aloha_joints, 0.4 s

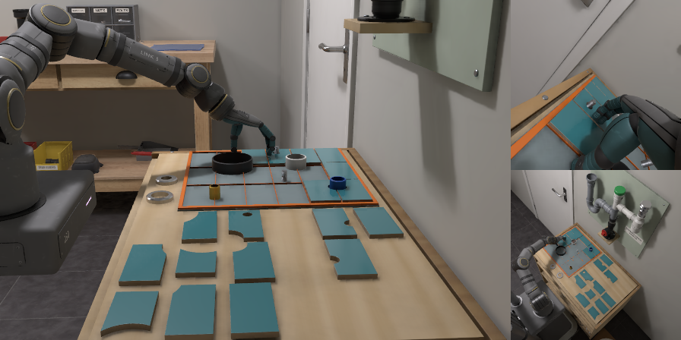R joints -87 64 -57 82 22 25 47, 496 381 35, 14 1 -99, 99 -2 14, 64, tips 11 -1 104, 18 75 105, 3 76 105. Torso joints 482. Base. Camera 432 -878 406, 5 95 -31, 100 -6 0
[-1.516, 1.122, -0.999, 1.436, 0.392, 0.442, 0.825, 0.79, 0.011, -0.001, 0.104, 0.018, 0.075, 0.105, 0.003, 0.076, 0.105, 0.482, 0.000, 0.000, 0.000]

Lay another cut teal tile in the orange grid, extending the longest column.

[-1.534, 1.044, -1.025, 1.474, 0.368, 0.466, 0.789, 0.62, 0.013, 0.011, 0.105, 0.018, 0.070, 0.105, 0.004, 0.073, 0.105, 0.482, 0.000, 0.000, 0.000]
